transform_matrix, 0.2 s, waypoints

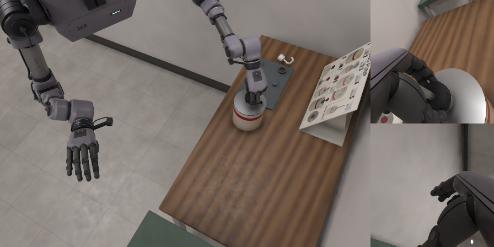R 525 -237 465, 83 -30 -46, 49 0 87, 96, tips 15 -12 123, 26 105 124, 5 106 125, -16 106 122, -40 102 103. L 399 435 173, 1 1 -100, -96 30 0, 42, tips 14 -18 124, 23 -75 125, 5 -75 125, -12 -41 57, -27 -38 53. Base. Camera 959 -143 1240, -48 22 -85, 51 86 -7
right matrix: 0.258 0.486 0.835 0.525 0.955 0.003 -0.297 -0.237 -0.147 0.874 -0.464 0.465; gripper: 0.096; thumb: 0.015 -0.012 0.123; index: 0.026 0.105 0.124; middle: 0.005 0.106 0.125; ring: -0.016 0.106 0.122; little: -0.040 0.102 0.103
left matrix: -0.296 -0.955 0.006 0.399 -0.955 0.296 0.014 0.435 -0.015 -0.002 -1.000 0.173; gripper: 0.042; thumb: 0.014 -0.018 0.124; index: 0.023 -0.075 0.125; middle: 0.005 -0.075 0.125; ring: -0.012 -0.041 0.057; little: -0.027 -0.038 0.053
base: 0.000 0.000 0.000

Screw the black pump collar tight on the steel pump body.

right matrix: 0.261 0.486 0.834 0.524 0.954 0.001 -0.299 -0.238 -0.146 0.874 -0.464 0.465
left matrix: -0.678 -0.736 -0.001 0.397 -0.736 0.678 0.005 0.435 -0.003 0.004 -1.000 0.171; gripper: 0.028; thumb: 0.016 -0.036 0.120; index: 0.022 -0.064 0.123; middle: 0.005 -0.065 0.123; ring: -0.012 -0.042 0.056; little: -0.027 -0.039 0.052
